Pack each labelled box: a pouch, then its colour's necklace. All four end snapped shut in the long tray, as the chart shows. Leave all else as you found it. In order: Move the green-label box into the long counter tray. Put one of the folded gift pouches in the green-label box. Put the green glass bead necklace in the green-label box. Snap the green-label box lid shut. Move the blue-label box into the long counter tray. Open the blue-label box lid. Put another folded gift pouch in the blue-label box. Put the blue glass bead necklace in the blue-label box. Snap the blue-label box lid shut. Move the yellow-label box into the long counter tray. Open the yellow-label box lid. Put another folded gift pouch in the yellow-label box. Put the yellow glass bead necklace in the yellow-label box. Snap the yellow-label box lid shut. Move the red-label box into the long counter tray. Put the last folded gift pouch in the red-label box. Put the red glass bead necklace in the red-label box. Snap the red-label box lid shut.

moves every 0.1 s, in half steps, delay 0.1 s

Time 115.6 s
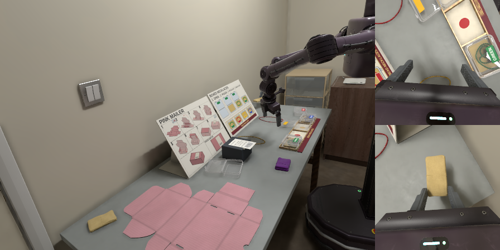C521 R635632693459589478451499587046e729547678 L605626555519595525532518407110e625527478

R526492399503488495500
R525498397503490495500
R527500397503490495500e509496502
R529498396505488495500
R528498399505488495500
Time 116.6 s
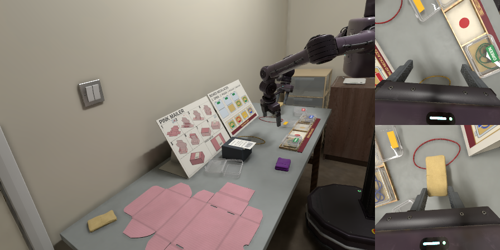C521 R649630638472594478434498575046e736547679 L605626555519595525532518407110e625527479

R528500399504490493500
R528500399504490493500e444526485
R528498401503488495500e440524479
R528498401505488495500
R528500401505490495500
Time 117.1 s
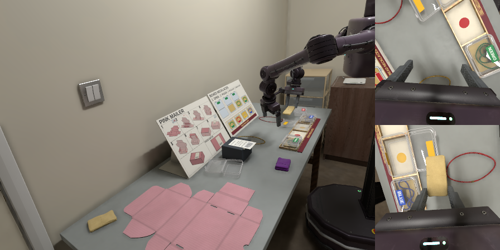C521 R657630611480596480426499568046e724554675 L605626555519595525532518407110e625527479

R525502404503490495500e415510464
R525506412503490495500e408488461
R522510430503494497500e424486467
R516512448501496498500e444490470
R509506473
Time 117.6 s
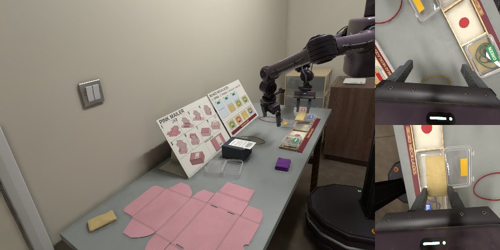C521 R663631586486597482421500561046e702556666 L605626555519595525532518407110e625527479

hold
hold
hold
hold
R502500501
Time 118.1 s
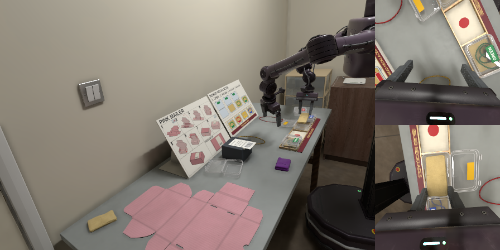C521 R664632583487597482420500560046e699555664 L605626555519595525532518407110e625527479

R503500503
hold
hold
hold
R503512503 L487512485491490505460
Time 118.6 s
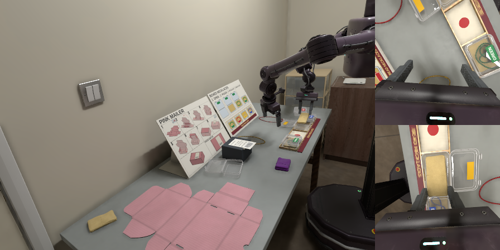C521 R664632583487597482420500560046e699555664 L605626555519595525532518407110e625527479

R504528507 L472526473482478509460
R503538503 L466530468479474512460
R501540496 L466530466479474512460
R495530489 L466530466479474512460
R492516486501500502525 L467528465479476512460
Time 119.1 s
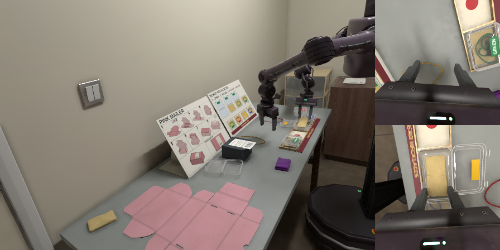C521 R664640584487597482420500560046e701559664 L597632549508599513547508412077e624529482

R495506491 L470526467484482509461
L473522472489486505500
L485512483
hold
L504498499499500502500
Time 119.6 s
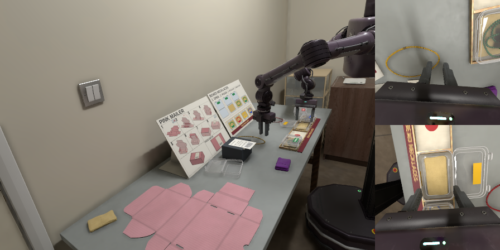C521 R662642582486597482420500560071e700560662 L589639541501600501560500420025e623532486

R502494499
R502466499 L502498499
R504440507500500500531
R513452540497498505500e537464542
R527480575493494510500
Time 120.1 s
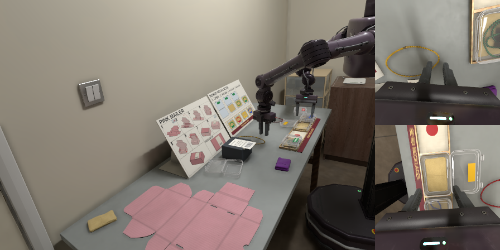C521 R663634583486597482420499560071e699558663 L589639541500600500560500420025e623531486

R537494596489492511500 L505498503500500500500
R538496599489492513500
R536494598491492513500
R535494596491492513500
R533494595489492513500
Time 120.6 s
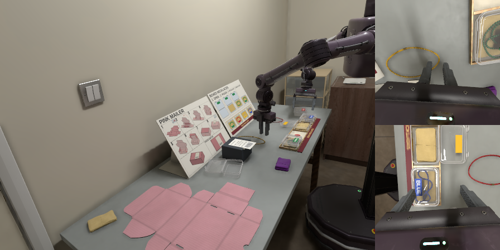C521 R671632606477594473417496555102e734546679 L590639542500600500560500420025e623532486

R533496595491492513500
R535500594491492513500
R533504586491492511500
R526508570494494508500
R518510551497496505500
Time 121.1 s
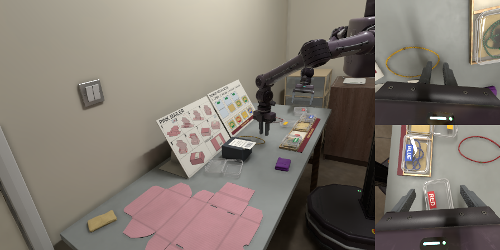C521 R681632634469587462413490549102e762530678 L590639541500600500560500420025e623532486

R511506526
hold
hold
hold
hold
hold
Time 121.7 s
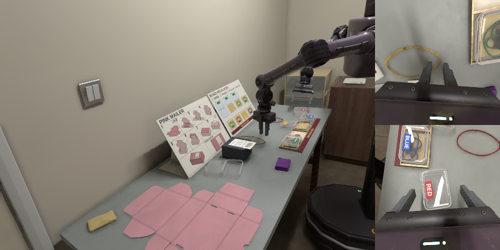C521 R683633639468586461413489548102e765528677 L590639541500600500560500420025e623532486

R499498496
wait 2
R501500498
hold
L501502496
L500516492500502500500
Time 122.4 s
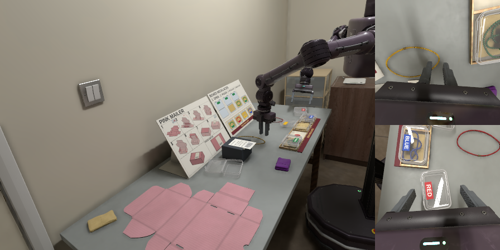C521 R682634639468586461413489548102e765529677 L590639541500600500560500420025e623532486

L498532486500504500500
R501498498 L499542490500506500500
L500544494
L501536498
L503526497
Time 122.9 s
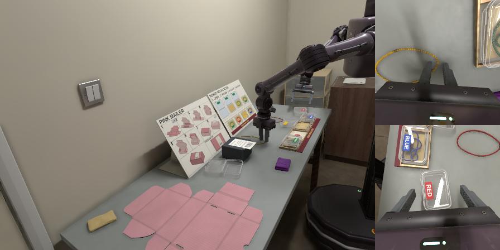C521 R683634639468586461413489548102e765529677 L589649539500600500558499418025e623536488

L501512498
hold
L502500499500500500476
hold
hold
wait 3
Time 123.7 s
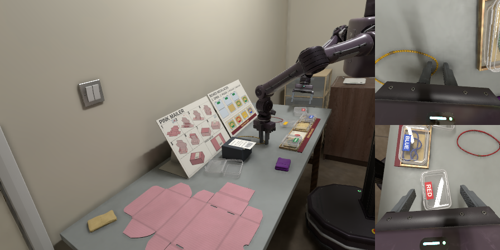C521 R683634639468586461413489548102e765529677 L589651539500600500558500418025e623538489

hold
hold
hold
hold
L501496496
L498480499e500486500
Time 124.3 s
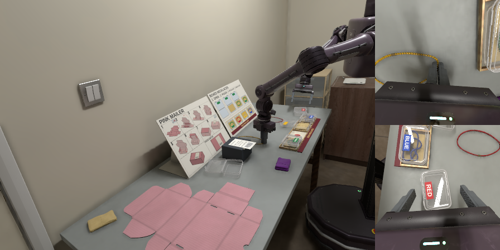C521 R683634639468586461413489548102e765529677 L589651540500600500558500418003e623538489

L495458504e499472498
L493440506502502499500e498468494
L492430508504504499500e501464489
L494416508505506496500e499460488
L496404507505506496500e501456483
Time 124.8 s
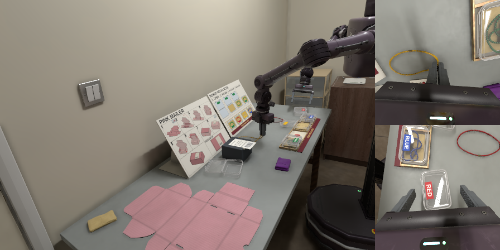C521 R683633639468586461413489548102e765528677 L587637541501600502556501417003e623531487

L502400506507506496500e506454478
L509398504507508496500
L519398501507508496500
L527398501507506496500
L537404504505506495500e515452479
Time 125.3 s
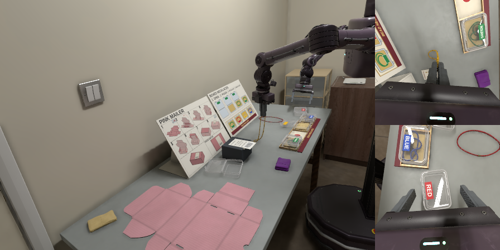C521 R683633639468586461413489548102e765529677 L590610543504600508551505414003e625519479

L549414511505508495500e515446487
L569440524505508496500e513464488
L586466538507508496500e509474495
L592490545507508496500e503484503
L593502549507508496500e496498509
